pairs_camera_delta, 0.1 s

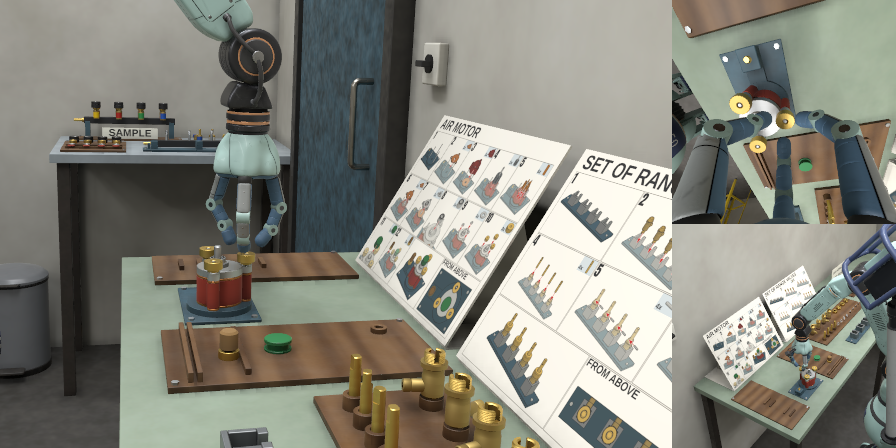R -128 20 1120, -5 97 22, 88 14 -45, 32, tips 0 -24 146, 20 12 147, -20 12 147. Base. Camera 364, 4 -98 -22

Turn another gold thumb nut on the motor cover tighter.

position x=+0 y=+20 z=+4 rotation rx=-0.1 ry=-1.9 rz=-0.7 grip=+1 thumb thumb_x=+0 thumb_y=+0 thumb_z=+0 index index_x=+1 index_y=+0 index_z=+0 middle middle_x=-1 middle_y=+0 middle_z=+0 | base forward=+0 left=+0 turn_left=+0.0
